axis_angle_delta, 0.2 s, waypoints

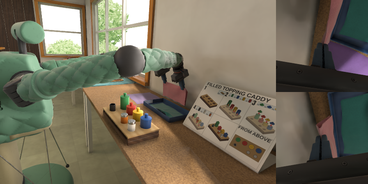R 982 -351 967, 42 0 -91, -91 -1 -42, 2. L 980 -153 967, 42 0 -91, -91 0 -42, 2. Base. Camera 216 -1124 1235, 46 84 -29, 89 -46 5

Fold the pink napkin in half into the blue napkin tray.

right position: 1.6 -1.1 -0.3; rotation: -0.19 -0.98 0.00 1.7; gripper: 0.0
left position: 1.7 -1.1 -0.4; rotation: 0.16 -0.99 0.00 2.0; gripper: 0.0
base: 0.0 0.0 0.0
